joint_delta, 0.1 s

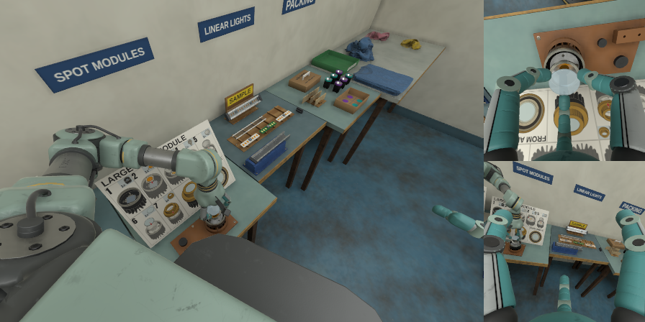R joints 16 29 31 132 -105 102 -130, 385 -219 485, 43 90 -8, 87 -44 -22, 142, tips 0 -82 147, 71 41 147, -71 41 147. L joints 53 57 -85 126 88 -98 104, 340 258 122, 0 0 -100, -100 -6 0, 42, tips 0 29 146, 25 -14 146, -25 -14 146. Torso joints 485. Base. Head 25 50. Camera 94 33 757, 58 27 -77, 42 -91 0

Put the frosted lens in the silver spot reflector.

R500500500499500500500500 L498502503499498506494485t500496499i496503498m504503498 B500500500
